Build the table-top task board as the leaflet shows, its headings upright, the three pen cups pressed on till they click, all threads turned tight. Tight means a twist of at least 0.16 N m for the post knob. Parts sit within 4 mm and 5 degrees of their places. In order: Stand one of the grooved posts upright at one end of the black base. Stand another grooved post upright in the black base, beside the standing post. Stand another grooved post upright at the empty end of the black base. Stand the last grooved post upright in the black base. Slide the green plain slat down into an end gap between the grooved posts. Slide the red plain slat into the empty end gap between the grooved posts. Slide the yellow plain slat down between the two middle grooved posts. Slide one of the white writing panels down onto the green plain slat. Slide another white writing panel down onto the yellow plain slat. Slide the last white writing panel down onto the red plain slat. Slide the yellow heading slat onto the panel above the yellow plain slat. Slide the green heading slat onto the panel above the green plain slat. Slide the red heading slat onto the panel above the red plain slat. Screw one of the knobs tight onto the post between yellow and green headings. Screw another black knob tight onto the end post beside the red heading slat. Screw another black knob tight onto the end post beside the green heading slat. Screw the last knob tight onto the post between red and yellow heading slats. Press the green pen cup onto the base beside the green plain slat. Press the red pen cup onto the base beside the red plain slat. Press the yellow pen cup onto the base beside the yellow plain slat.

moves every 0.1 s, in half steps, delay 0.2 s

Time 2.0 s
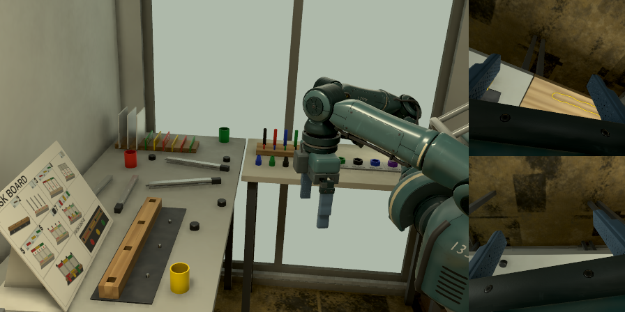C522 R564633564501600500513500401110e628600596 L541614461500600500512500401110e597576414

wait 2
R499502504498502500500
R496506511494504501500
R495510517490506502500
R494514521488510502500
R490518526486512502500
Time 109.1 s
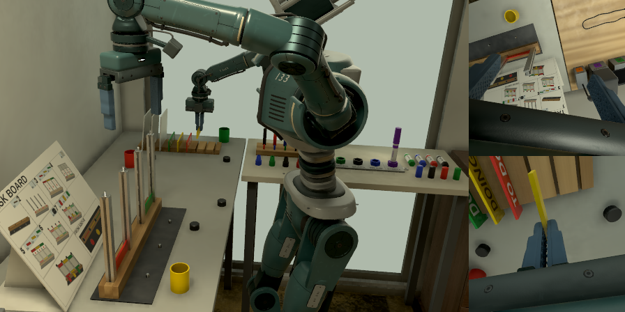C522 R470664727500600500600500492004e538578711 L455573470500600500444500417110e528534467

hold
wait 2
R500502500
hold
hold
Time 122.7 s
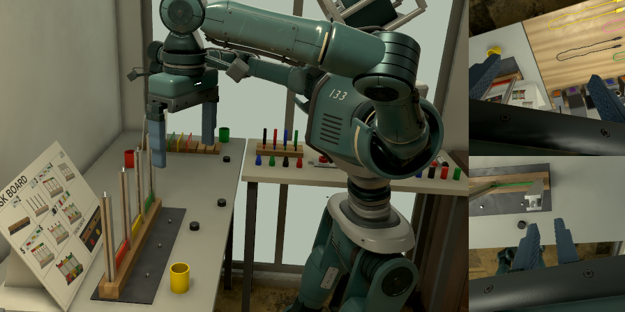C522 R448620605496600502483498598020e509578647 L482573429500600500444500417110e556534427

R511548563504410501500
R509550561504410501500
R508556559504408501500
R511564561504412501500
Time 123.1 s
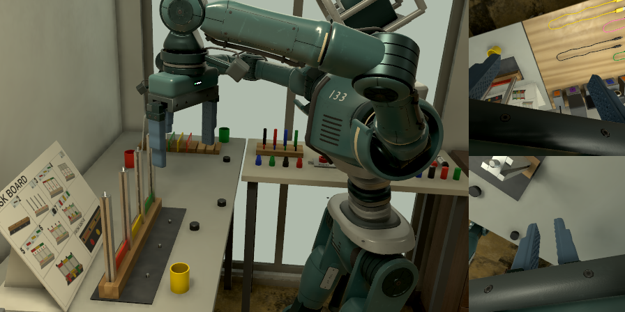C522 R450630619495600501424495565020e517581655 L482573429500600500444500417110e555535427

R511578565504432501500
R511586565504456499500
R507574552502478500500
R504554536
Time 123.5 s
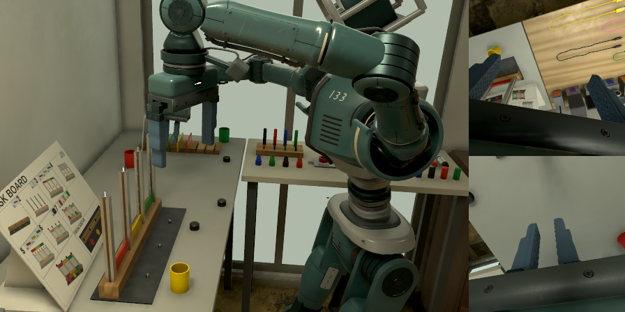C522 R453646633494600501401494512020e525585660 L482573429500600500444500417110e555535427

R503528518
hold
hold
R500500500
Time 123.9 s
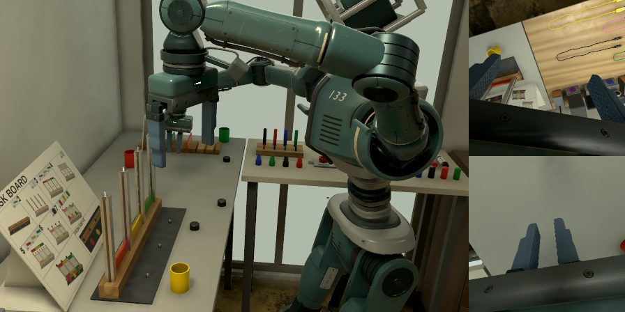C522 R454656640494600501400494506020e528587661 L482573429500600500444500417110e555535427

R500500500
B501497500
B503493500
B505488500
B507483500
B509479500
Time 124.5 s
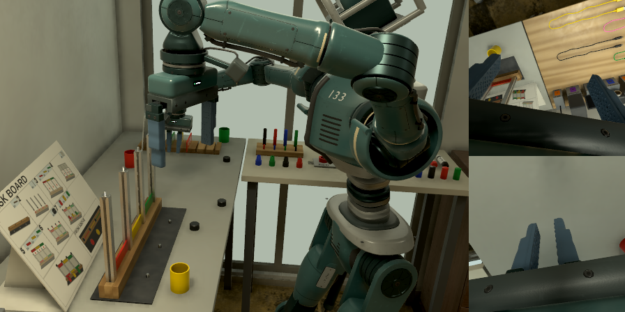C522 R453656641494600501400494506020e527587663 L481573430500600500444500417110e555535428

B511476500
B512472500
B513469500
B514466500
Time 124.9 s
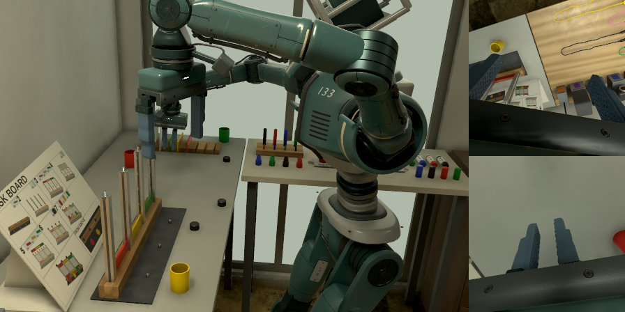C522 R448656649494600501400494507020e522587671 L476573438500600500444500417110e549535436

B515465500
B515464500
B515464500
B516464500
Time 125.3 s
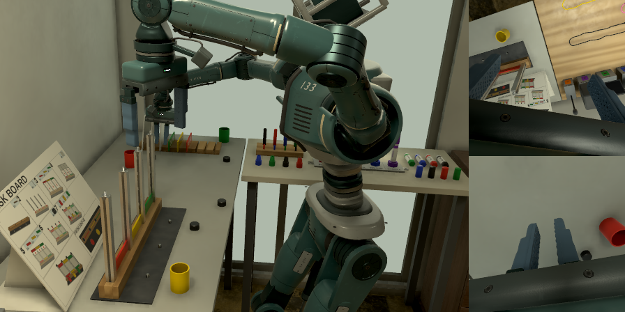C522 R439656662494600501400494507020e513587684 L467573452500600500444500417110e540535449

B515465500
B514467500
B513469500
B512472500
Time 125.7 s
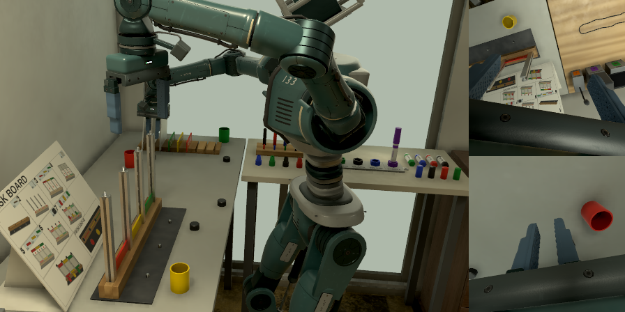C522 R429656677494600501400494507020e503587698 L457573466500600500444500417110e531535464

B511475500
B509479500
B507483500
B505488500
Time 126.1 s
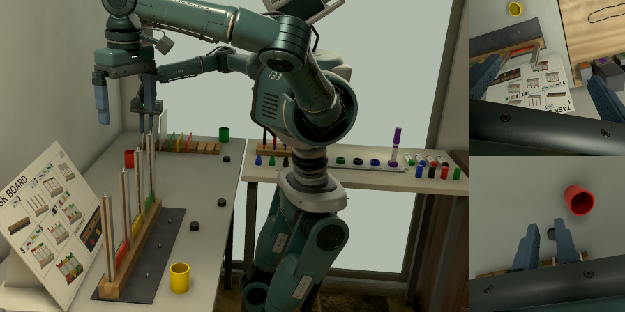C522 R421656688494600501400494507020e495587710 L449573478500600500444500417110e523535475

B503492500
hold
hold
hold
